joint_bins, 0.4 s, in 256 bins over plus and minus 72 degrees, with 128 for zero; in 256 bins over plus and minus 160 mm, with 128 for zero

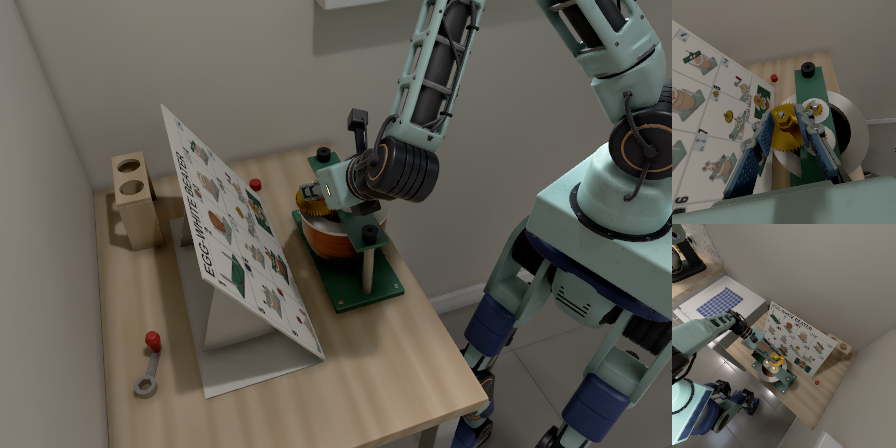R joints -108 -41 -121 126 -93 82 -35, 340 -356 180, -15 -75 -64, -98 20 0, 36. Torso joints 423. Base. Camera 774 192 758, -47 -55 -69, -76 65 0

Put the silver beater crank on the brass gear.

130 131 130 128 130 128 125 66 128 128 128 128
